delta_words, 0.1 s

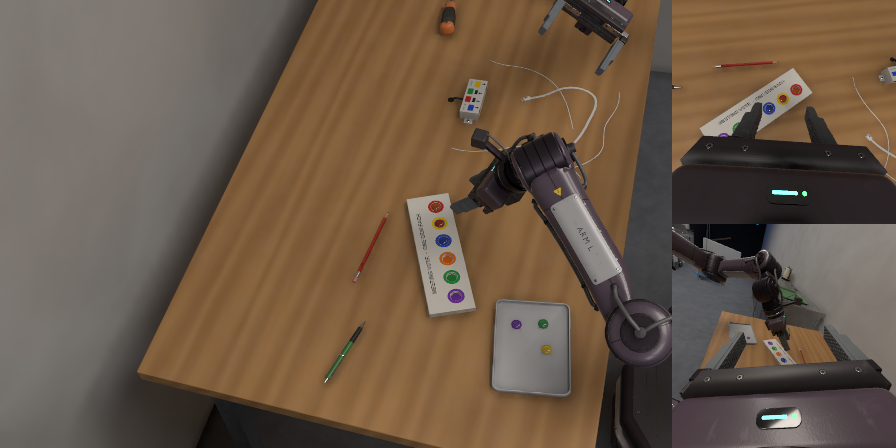R 296 1048 1155, -55 7 -83, -77 -43 47, 110. L 99 1220 984, -53 77 35, 56 0 83, 60. Camera 1360, -9 79 61, 99 11 0

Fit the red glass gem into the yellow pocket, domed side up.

done
